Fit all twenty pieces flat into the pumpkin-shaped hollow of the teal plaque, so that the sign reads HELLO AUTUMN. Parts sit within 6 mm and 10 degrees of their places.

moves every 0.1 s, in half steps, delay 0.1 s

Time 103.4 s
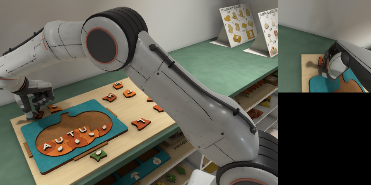C530 R392623420500600505496495600006t525546655i525586657m509562598r486557588l470557579e489527344

R511456496500504500500m500500496r500501496l500501497
R526448493498510500500m500500496r500501496l500501497
R557452483498524500500m500500496r499501496l500501497
R590466471500538500500i501494497m500501496r499501497l500501497
R614482460500550498500
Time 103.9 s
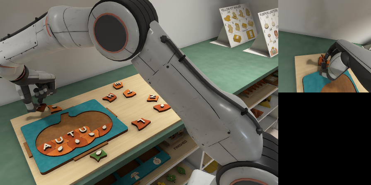C530 R403612416499600504513496599007t525546655i525585657m509562591r486558582l470558574e496518340

R627494457500556498500m500502498r500502498l500501498
R632500456498558498500
R634502454499560496500
R632506454497558495500r499502499
R626514454497556495500
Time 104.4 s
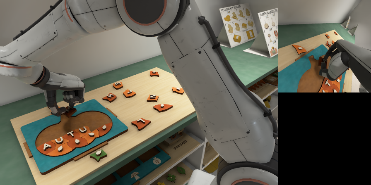C530 R437611404501600504561496579008t525546655i525585657m509564589r486560580l469559572e509507334

R603520464497546495500
R575524475497534495500
R542522484497520495500
R520518492499508496500
hold
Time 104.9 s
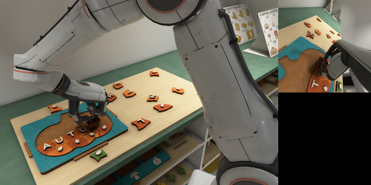C530 R454617397503600503580496560008t525546655i525585657m509564589r485561579l469559572e513505333

hold
R502500500498500498500
hold
R502498500
hold
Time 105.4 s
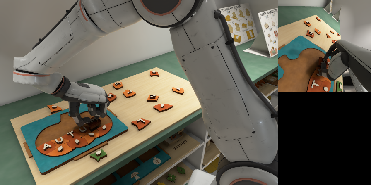C530 R455617397505600502580495560008t525546655i525585657m509564589r485561579l469559572e512506334

hold
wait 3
R502502500502500502500
R502506500502502502500
R502508500502502502500
R502510500
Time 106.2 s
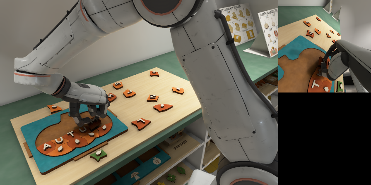C530 R455618398503600503580496559008t525546655i525585657m509564589r485561579l469559572e512506334

R502510498
R502510498
R502508500
R502508498500500502500
R501506494
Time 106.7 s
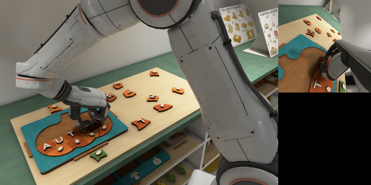C530 R455621398503600503581496559008t525546655i525585657m509564589r485561579l469559572e511506334

hold
R502500498
hold
R502500498
hold
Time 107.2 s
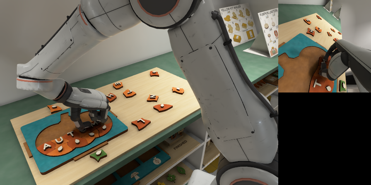C530 R455622397502600503581496559008t525546655i525586657m509564589r485561579l469559572e511506334

hold
Rt499505498i501495497
Rt500502499i501498499
R502498500t500499500i500501500
hold
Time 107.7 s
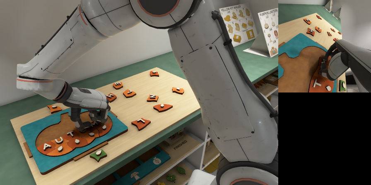C530 R455622397502600503581497559008t525546655i525586657m509564589r485561579l469559572e511506334

Rt500498500i499502500
Rt500497500i499503500
Ri500502500
Rt500498500
hold
Rr501500500l499500500
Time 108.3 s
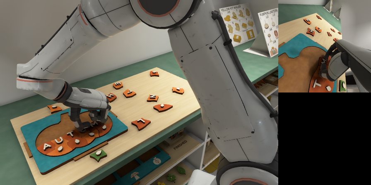C530 R455622397502600503581496559012t525542654i525589657m509564589r486561579l468559572e511506334

hold
Rt501499501
hold
Rt501498501i500501500
R500492500t500498501
R502482500r499500500l501500500
R507470504500498500500t499501500m500499504r499499502l502498503
R516462511500496500500t499502499m500499508r500495505l501499503
R539464530500486498500m500500508r500498508l501498508
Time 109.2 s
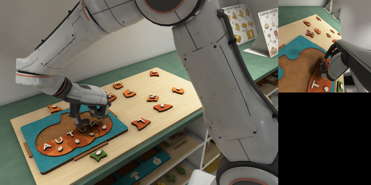C530 R456616398502600503580497560013t525542655i525590657m509563594r486559582l469558574e514504333

R561472551500476498500m500500509r500499505l501499505
R582484566500470500500t500501500m500499507r500500503
R595494577502466500500m500499505r500500503l501498504
R600498582502464498500r500500503
R599498584502462498500m499500502r500500503l501499503
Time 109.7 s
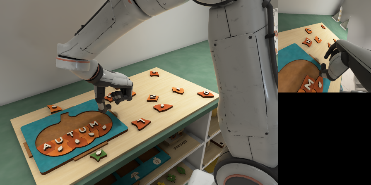C530 R477613417502600503559497581011t525543655i525590657m509562604r486557590l470555582e532498330

R599498584502462498500r500500503l500500502
R598498581502464498500m500500501r500500503l500501502
R598504581502464498500
R594514579502464498500
R578524565504472499500
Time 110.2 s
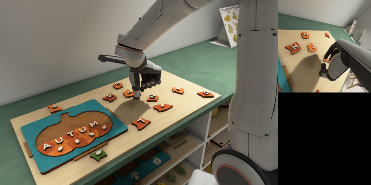C530 R503614440501600502526497596011t525543655i525590657m509562605r486557594l470556585e544496329

R557530549506480499500
R533530527506488499500
R514524509504494499500
R504512501
hold
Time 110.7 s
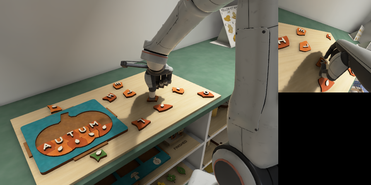C530 R512621447501600505516495599011t525543655i525590657m509562605r486557594l470556585e544496333

hold
hold
hold
hold
R498498500
hold
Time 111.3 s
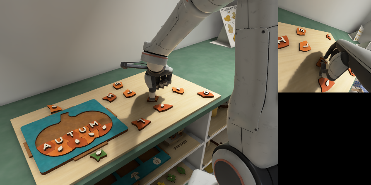C530 R512621447501600505516494599011t525543655i525590657m509562605r486557594l470556585e544496333

hold
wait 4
R502506500500502502500
R502512500499502504500
R502514500
R500508500
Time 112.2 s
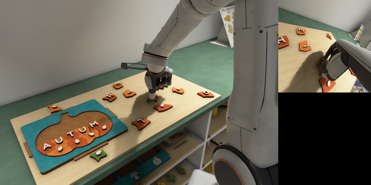C530 R512623447500600505517495598011t525543655i525590657m509562605r486557594l470556585e543497335

R500504500
hold
hold
R500498498
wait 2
Rt500505500i500494500
hold
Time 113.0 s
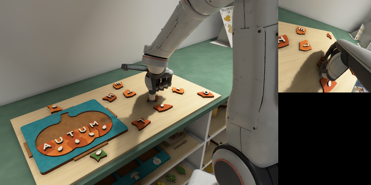C530 R512623447500600505517495598011t525543655i525590657m509562605r486557594l470556585e543497335

Rt500504500i501494500
Rt500503500i501494500
Rt500498499i500499499
Rt500500499i500497498m500500499r500500499l501500499
Rt500503498i500496497m500500496r500500496l501500496
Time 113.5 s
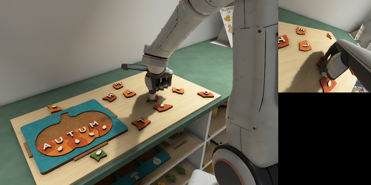C530 R512623447500600505517495598005t525546655i526583657m509562605r486557594l470556585e543497335

Rt501506498i501495498m500499495
R500492498m500500495r500500496l501501496
R500482498t500507497i501494497m500500495r500500496l501501496
R497466495500502500500i501493497m500500496r500500496
R489454492498504500500m500500496r500501496l500501497
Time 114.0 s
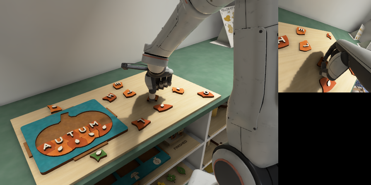C530 R512621447500600505517495598004t524547655i525583657m509561598r486557587l470557578e544496333

R470452476498512500500m500500496r500501496l500501497
R447460452500524500500m500500496r499501496l500501497
R422474431500536498500t501507498m500501496r499501496l500501497
R406488419500542498500
R397500414498544498500m500502498r500502498l500501498
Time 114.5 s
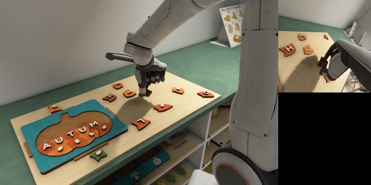C530 R498611435501600506538495592005t524547655i525583657m509562591r486558581l469558574e542496328

R396502409498544500500
R400506410496544499500
R402510412496544499500t501507497m500501499r499502499
R414518423496538501500
R433524439496528501500
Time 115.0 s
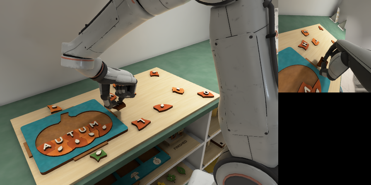C530 R471612411504600505572493569006t525546655i525583657m509564589r486561579l469559572e523501333

R459524463496518501500
R481520484498510502500
R495512495
R502504498498500502500
hold
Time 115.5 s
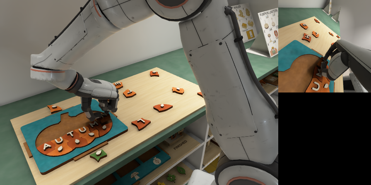C530 R463617404505600504580494560006t525546655i525583657m509565589r485561579l469559572e516504335

hold
hold
hold
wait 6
R504502501500500502500
R505506503501500506500
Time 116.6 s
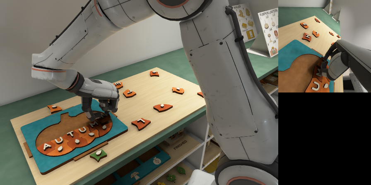C530 R463617404504600503580495560006t525546655i525583657m509565589r485561579l469559572e517504335

R505508503500500510500
R504508503500500508500
R502508500
R500510498
R500510498
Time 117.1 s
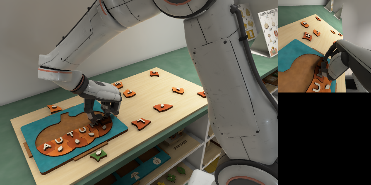C530 R463620405499600503580499560006t525546655i525583657m509565589r485561579l469559572e518503335

R502506498
R505504497
R505502497
R502502498
hold
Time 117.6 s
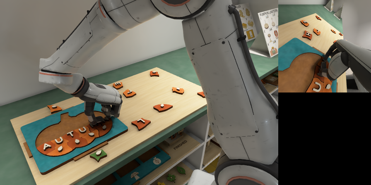C530 R464622404499600503580499560006t525547655i525583657m509565589r485561579l469559572e518503335

hold
Rt501505498i501496499
Rt500501500i500499500
Rt500499500i500501500
R502498500t500498500i500502500
Rt500497500i500503500
Ri499504500m500499505r500498503l501498503
Rt500500499i499503499m500498510r500498505l500498505
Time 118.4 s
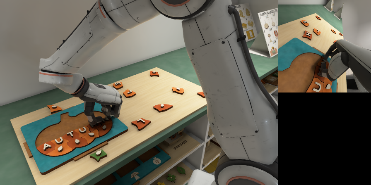C530 R464622404499600503580499560009t525545655i526585657m509565589r485561579l469559572e518503335

Rt500501499m500497511r501496506l501496506
Rm500499509r500498508l501498507
Rt500501500m500499505r500500506l501500505
Rm499500503r500500506l500501504
Rm499501502r500500503l501500503
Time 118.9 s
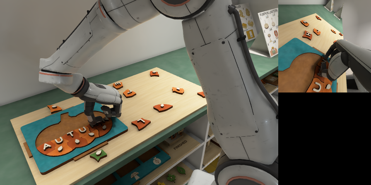C530 R464622404499600503580499560008t525545654i525588657m509561603r486558590l469556582e518503335

Rm500501502r500500503
R502496498t500498500i500502500
R502488498r500500501
R502478502i500501500
R502466511500498500500
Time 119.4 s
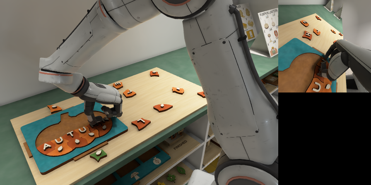C530 R464620404499600503580499560011t525544654i525590657m509562605r486557594l470555584e519503334

R501462527500494500500
R500468557500488498500
R501478586499482496500
R498488608501478496500
R499498616500476498500
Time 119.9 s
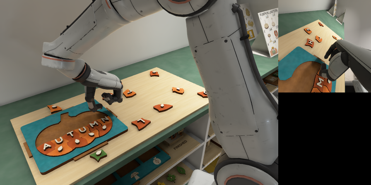C530 R464613419501600502573498569011t525543654i525590657m509562605r486557594l470555584e519504339

R500508618502474498500
R500518610505476497500
R498528587505482497500
R500532559504488499500
R500526531
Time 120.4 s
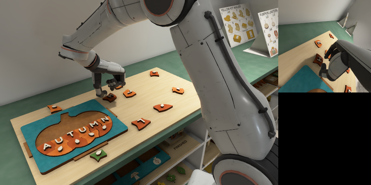C530 R463618447504600502557496582011t525543654i525590657m509562605r486557594l470555584e514511351

R500518510504498503500
hold
hold
hold
hold
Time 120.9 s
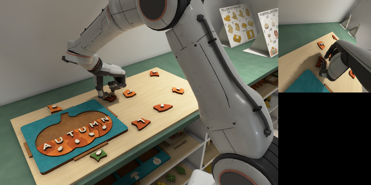C530 R463621450503600504556495583011t525543654i525590657m509562605r486557594l470555584e514512352

hold
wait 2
R500506498
R500510498
R502512498
R502508500
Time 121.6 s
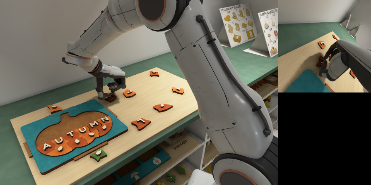C530 R463623450503600504556495583011t525543654i525590657m509562605r486557594l470555584e513512353

hold
hold
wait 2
Rt500503500i500497500
Rt500506500i501495500
Ri501495500
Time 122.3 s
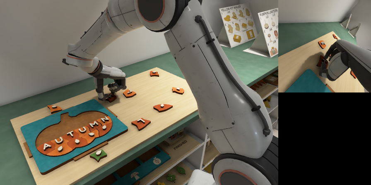C530 R463624450503600504556495583007t525546654i525588657m509562605r486557594l470555584e513512353

Ri501495500
Rt500502500i500495500
Rt500498500i500498499
Rt500501498i500497497m500500497r500500497l500500498
Rt501504497i501495496m500499495r500500496l501500496
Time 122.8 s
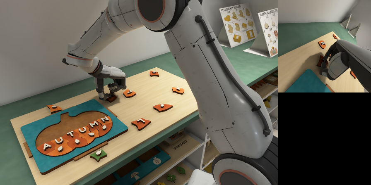C530 R463624450502600504556495583004t525547655i526584656m509562604r486557593l470555584e513512353

Ri501496498r500500496
R502486498t501507498i501495498m500500495r500500496l501501496
R500472498500498500500m500500495r500500496l501501496
R497456493500494500500t500506498m500500496r500501496
R493448486500486500500m500500496r500501496l500501497
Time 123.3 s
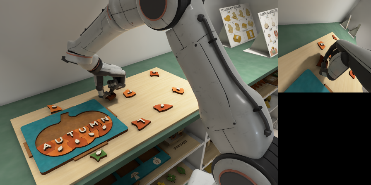C530 R463618450502600504554495584004t525548655i526584656m509561596r486557586l470557577e515511351

R481454474500466500500m500500496r499501496l500501497
R468464459498446500500m500500496r499501496l500501497
R456480446494432501500m500501497l500501497
R452492443489428504500m500502498r500502498
R457498450483434503500
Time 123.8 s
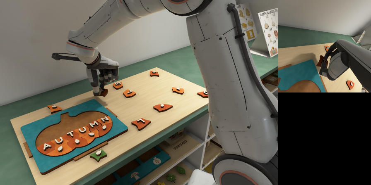C530 R454611440501600502514498599004t525548655i526584656m509562591r486558581l469558573e522504342

R463498460479442502500m500501498r500502499l500501499
R465498462478446499500
R465498460478448498500
R462498455484444497500
R459498451490438498500
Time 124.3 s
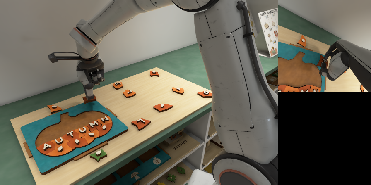C530 R444611428507599486462516591005t525548655i526584656m509564589r486561580l469559572e526502341

R456498444494436501500
R455498440496434501500
R458498438497434504500
R460498439499434506500
R465500442500438510500
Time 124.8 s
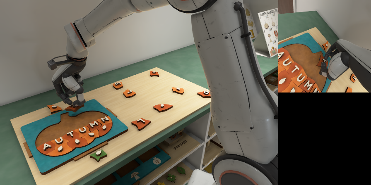C530 R433611413516598491416518552005t525548655i526584656m509564589r486561580l469559572e524502341

R467500442501442515500
R472500445500446518500
R476498448499448522500
R476498450498446522500
R472498447496442522500
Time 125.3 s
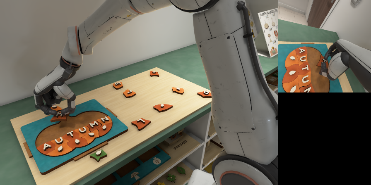C530 R423611397503600501400503496005t525548655i526584656m509564589r486561580l469559572e525502340

R467504440493434515500
R464512437494430509500
R469520445495438505500
R476524456496452501500
R489520475496472499500
